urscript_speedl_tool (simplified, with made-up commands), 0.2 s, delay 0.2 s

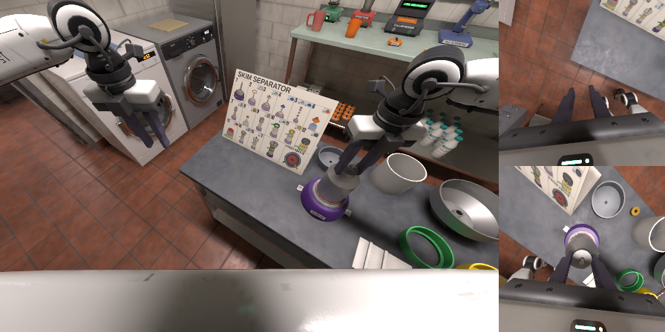R 277 382 262, 0 100 0, 100 0 -3, 45. L -258 339 324, 0 100 1, 100 0 -3, 35. Base. Camera 589, 0 81 58, 100 0 0

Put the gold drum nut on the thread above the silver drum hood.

right: speedl(in_tool([0.000, 0.000, 0.000, 0.00, 0.00, 0.00]), a=5)
right: rq_move(135)
left: speedl(in_tool([0.000, 0.000, 0.000, 0.00, 0.00, 0.00]), a=5)
left: rq_move(184)
set_base([0.000, 0.000, 0.00])
